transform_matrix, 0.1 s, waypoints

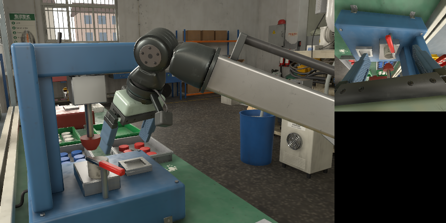R 754 -608 289, 15 -48 -87, 95 30 0, 94. Camera 934 -29 477, -43 -88 -21, -90 44 -3
matrix: -0.265 0.952 0.151 0.754 0.825 0.305 -0.477 -0.608 -0.500 -0.002 -0.866 0.289; gripper: 0.094

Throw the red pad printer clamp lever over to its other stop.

done
